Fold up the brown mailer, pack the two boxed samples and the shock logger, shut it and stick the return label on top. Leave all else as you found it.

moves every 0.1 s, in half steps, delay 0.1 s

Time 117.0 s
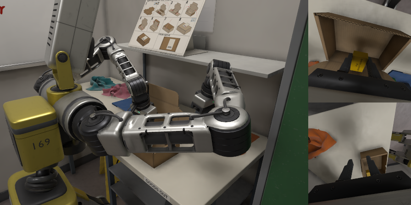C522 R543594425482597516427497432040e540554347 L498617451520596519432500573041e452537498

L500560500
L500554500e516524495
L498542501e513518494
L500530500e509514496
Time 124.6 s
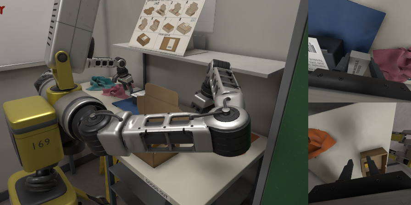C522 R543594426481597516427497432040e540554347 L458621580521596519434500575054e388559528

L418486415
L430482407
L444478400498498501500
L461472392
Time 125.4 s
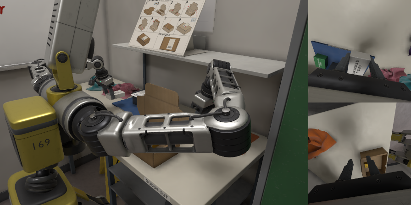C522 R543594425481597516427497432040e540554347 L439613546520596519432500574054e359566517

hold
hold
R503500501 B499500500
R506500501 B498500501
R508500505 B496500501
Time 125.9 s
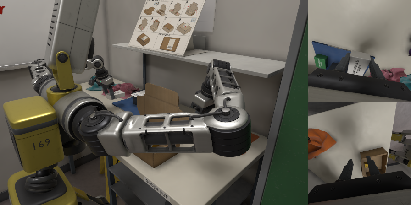C522 R543594426481597516427497432040e540554347 L439613545520596518432500574054e358566517

R510500508 L497500499502498499500 B494500501
R511500510 B492500502
R514500510 L497498499 B490500503
R517500511500502500500 L498498501 B489500503
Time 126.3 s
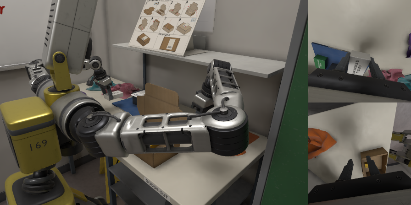C522 R543594426481597516427497431040e538554348 L436613544520596519431500573054e355567514

R519498511 B488500503
R522500512 B487500503
R522500512 L497500499 B486500503
R523500514500502500500 B485500503
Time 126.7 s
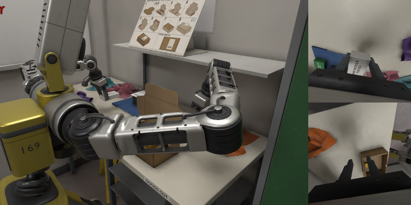C522 R543594426481597515427497431040e535554349 L430613540520596519431500572054e349567510

R524500515 B484500504
R526500514 B484500504
R526500514 B484500504
R527500516502502499500 B484500504
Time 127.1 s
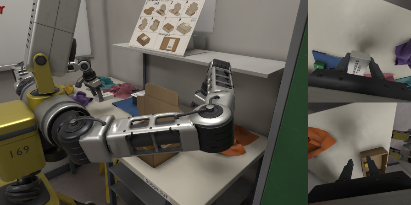C522 R543594426481597515428497431040e531554351 L423613536520596520430500571054e342567504

R526500514 B484500504
R525500512500502500500 B484500504
R525500512e500492522 B485500504
R522500512499502498500 B486500504
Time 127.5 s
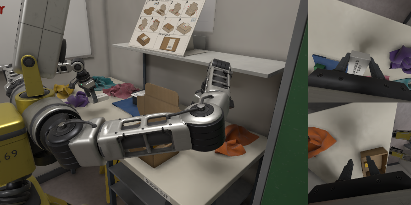C522 R543594426481597516428497431040e527553352 L416613531519596520429500570054e336567499

R522500512 B487500503
R520502509500502500500 B488500503
R519500507 B489500503
R516500506 L503500501 B490500502
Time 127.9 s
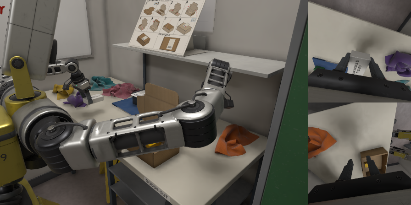C522 R543594426481597515427497431040e523553353 L410613528519596520428500570054e331567494

R513500506 B492500502
R511500502500502500500 L502500499 B494500502
R507500503 B496500501
R506500501 L503498501 B497500500
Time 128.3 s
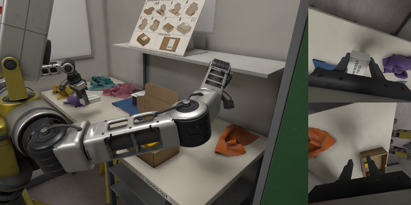C522 R543594426481597515427497431040e521553354 L407613526519596520428500569054e328567492

R503500498 L503498501500502500500
hold
hold
R500500500 L506500494
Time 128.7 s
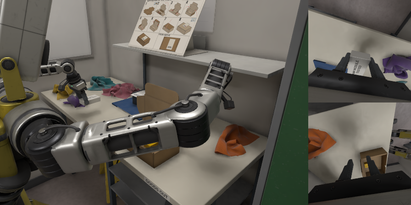C522 R543594425481597515427497431040e521553354 L407613525519596520429500570054e328566492

L538498463
L573496429500502500500
L588494412500504500500
L588496412
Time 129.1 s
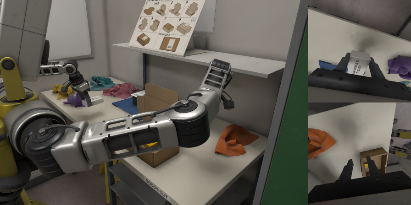C522 R543594425481597515427497431040e521553354 L418613515519596520429499570054e338561498

L588496412499502498500e593452533
L589496413499504498500e603448526
L589494413
L588496412500502500500
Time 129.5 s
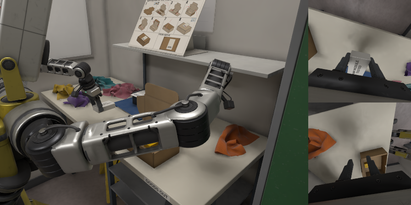C522 R543594425481597515427497431040e521553354 L437612496520596520431500572054e360551504

L588496412500502500500
L587496414499504498500e623470487
L587498414e621474476
L589498413499502498500e621482466
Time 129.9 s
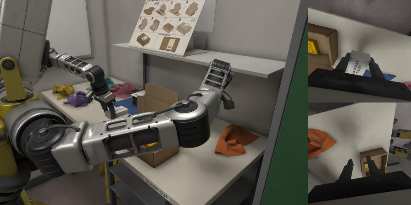C522 R543594425481597515427497431040e521553354 L456611477520596519432499573054e388545502

L588502412e619490456
L589504413e614496447
L589504413e608504439
L589506413e600506430
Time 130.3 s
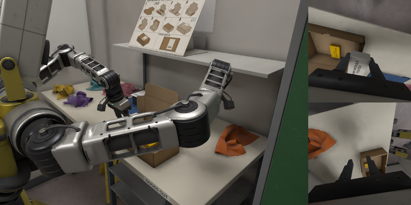C522 R543594425481597515427497431040e521553354 L476612458520596519432500573054e413544490

L587508414e593510423
L584508417e583516422
L571508430e566516429
L555506450
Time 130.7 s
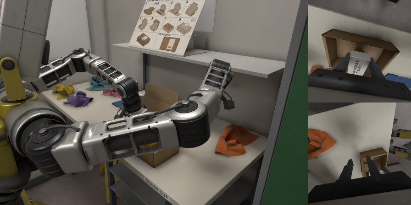C522 R543594425481597515427497431040e521553354 L494614439519596518432500574054e431547473

L531502475
hold
hold
hold
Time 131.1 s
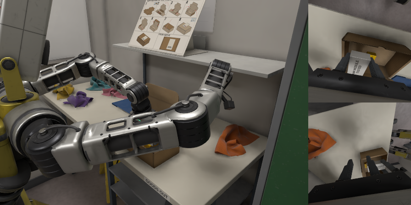C522 R543594425481597515427497431040e521553354 L499615433520596518432500574054e434548469

hold
hold
L501524502
L500550500
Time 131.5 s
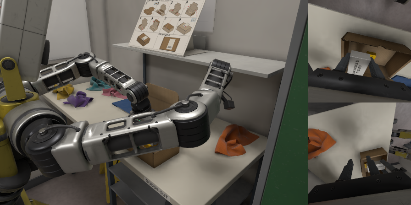C522 R543594425481597515427497431040e521553354 L499616434520596518432500574054e435549470

L499560498
L500556500
L500548500
L500538500
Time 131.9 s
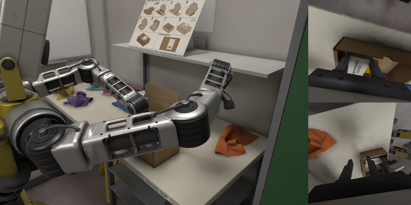C522 R543594425481597515427497431040e521553354 L499629434520596518432500574054e436556469

L500524500
L500516500e504502495
L500510500
L500504500500498500510
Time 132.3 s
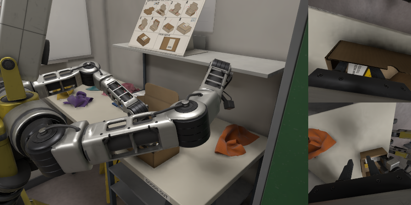C522 R543594425481597515427497431040e521553353 L500633434520596519432500574054e437557469

L500504500500500500508
L499504498500500500500
hold
L500500500
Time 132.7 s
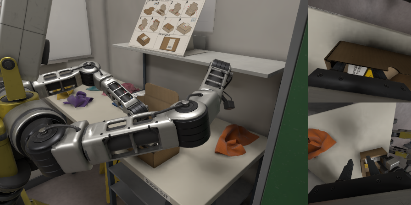C522 R543594425481597515427497431040e521553353 L499633434520596519432500573062e437557469

hold
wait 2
L500460500
L496422505500500500511
L479412526502502499500
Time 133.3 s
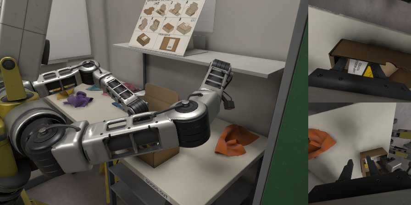C522 R543594425481597515427497431040e521553353 L499625434521596519432500573062e436553470

L457426552e449448550
L440450577502504499500e430458569
L429474589501504497500e415472579
L424486595502504496500
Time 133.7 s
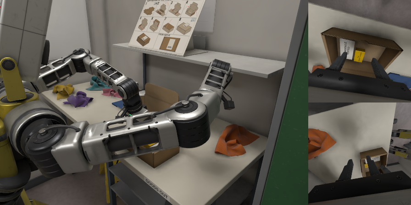C522 R543594425481597515427497431040e521553354 L487613449523595519434501575073e421544484

L422488596503504498500
L422488596502504499500
L424488595502504499500e387500554
L425490597503504498500e384502542
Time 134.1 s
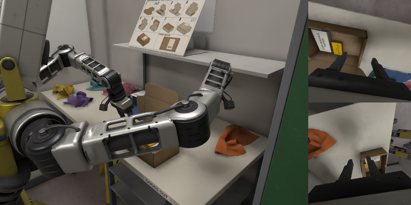C522 R543594425481597515427497431040e521553354 L470610470526595520437501577073e398544498

L433490599503504498500e388510533
L461498604503504498500
L498506611503506498500
L537518607503504498500
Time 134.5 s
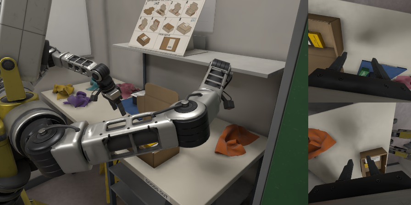C522 R543594425481597515427497431040e521553354 L462610492529593521440501580073e379548504

L563524600503504498500e534520501
L574524595503504498500e556518497
L577524596503504498500e563524495
L577524596502504496500e567532492
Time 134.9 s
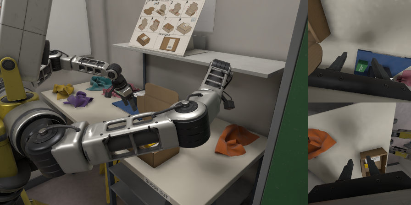C522 R543594425481597515427497431040e521553353 L477615514531593521442500582073e388553504

L576524594504504495500e572534486
L570522586504504495500
L561518572
L537510543503502498500
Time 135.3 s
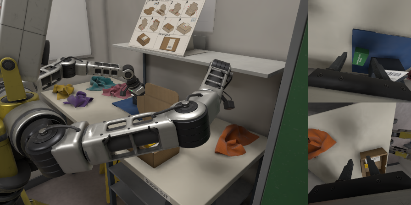C522 R543594425481597515427497432040e521553353 L491620533533592522445500583073e404561500

L515504512
hold
hold
hold
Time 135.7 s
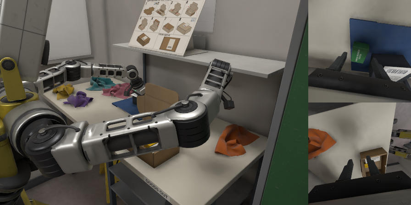C522 R543594425481597515427497431040e521553354 L492620534534591523445500584073e406562499

hold
L499512498499498498500
L498526497
L496540498500498500500
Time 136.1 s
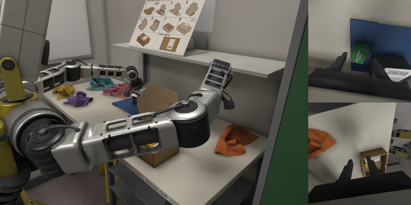C522 R543594425481597515427497431040e521553354 L492623534534591523444500583073e405563499

L499542498
L500534500
L500522500
L500510500
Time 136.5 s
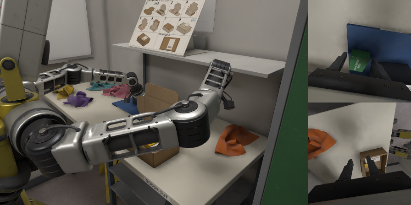C522 R543594425481597515427497431040e521553354 L492630534534591523444500583073e406567499

L502504499
hold
hold
L498500501500500500472
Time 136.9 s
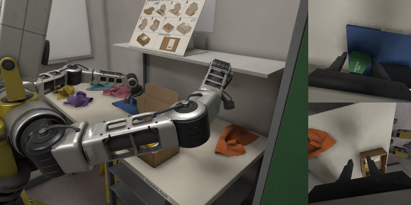C522 R543594425481597515427497431040e521553354 L492631534534591523444500583073e406567499

hold
L500500500
hold
hold
L500500500500500500492
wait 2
L482462480e473464510
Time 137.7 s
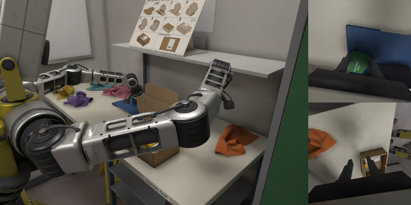C522 R543594425481597515427497431040e521553354 L492631534534591523444500583051e406567499

L459426460498498501500
L436426439500496500500
L422454424500496500500
L417468416498496501500
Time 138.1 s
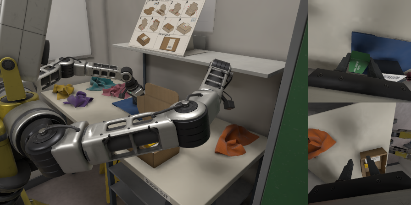C522 R543594425481597515427497431040e521553354 L482619524534591524442500582051e390556504

L415470414498494501500e423468507
L415472414498494501500e427470502
L415472414498496501500e432478499
L419472412498496501500e442482495
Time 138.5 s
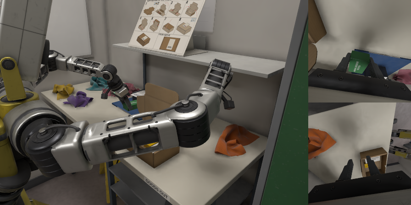C522 R543594425481597515427497431040e521553354 L464612506533591525439500580051e374550505

L433476408498494501500
L477488403501494502500
L525500400501494502500
L561510403498494501500e617474481
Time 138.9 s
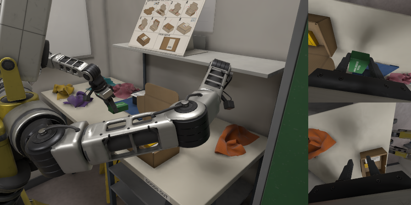C522 R543594425481597515427497431040e521553354 L455608485532591526436500577051e378546503

L578516411498494501500e629482471
L585518414499496498500e629492459
L583518415501496497500e619500451
L573516426e600504449
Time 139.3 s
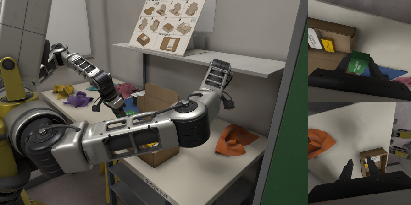C522 R543594425481597515427497431040e521553354 L472612466530592527433500574051e405543495

L557512441499498498500
L531504468
L511500491
hold
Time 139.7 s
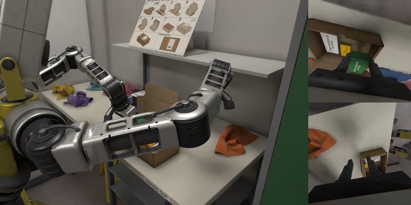C522 R543594425481597515427497431040e521553354 L482614455530591527432500573051e415544489

hold
hold
hold
L501524502
L501550502
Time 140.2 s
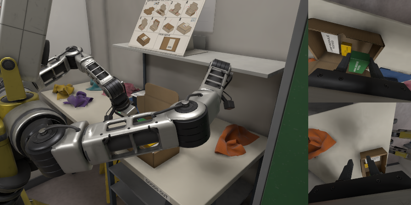C522 R543594425481597515427497431040e521553354 L482614456530591527432501573051e415544489

L500560500
L499556498
L501548497
L502538499e511516495
